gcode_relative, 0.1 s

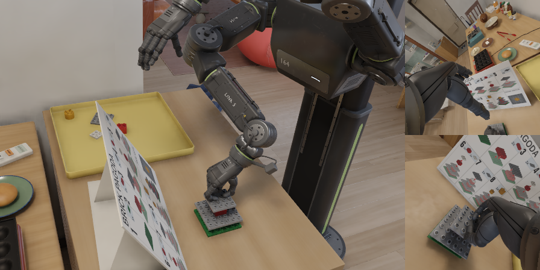R 491 105 72, 0 0 -100, 97 -24 0, 7, tips 14 25 90, 15 52 91, 6 36 58, -8 34 51, -18 33 47. L 565 -62 413, 0 0 -100, -100 0 0, 81, tips 13 10 103, 18 -89 104, 3 -90 105, -11 -90 102, -24 -88 86. Base. Camera 1047 653 828, -53 -61 -58, -79 61 8

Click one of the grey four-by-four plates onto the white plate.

T1 G91 G1 X-0.3 Y0.1 Z-1.1 A0.0 B0.0 C0.0 S4.2
